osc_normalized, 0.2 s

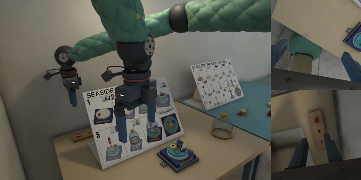R 943 -121 191, 0 0 -100, 94 -35 0, 32. L 511 -48 249, 0 0 -100, 0 -100 0, 110. Camera 254 270 490, 60 -73 -32, -78 -63 -4

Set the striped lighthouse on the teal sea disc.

[0.010, 0.005, -0.204, 0.000, 0.000, 0.000, 0.41, 0.000, -0.001, 0.000, 0.000, 0.000, 0.000, -1.00]
